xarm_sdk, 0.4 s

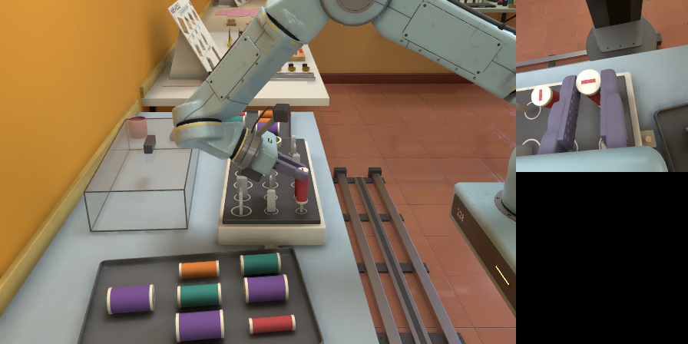R 484 -36 131, -89 0 -46, -1 100 2, 19. Base. Camera 547 761 514, 1 -90 -43, -100 -1 0
arm.set_servo_cartesian([484.3, -36.0, 131.5, 177.9, -62.4, -177.4])
arm.set_gripper_position(228)
base.move(0.0, 0.0, 0.0)

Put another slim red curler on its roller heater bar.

arm.set_servo_cartesian([484.1, -36.0, 112.1, 178.0, -61.9, -177.5])
arm.set_gripper_position(115)
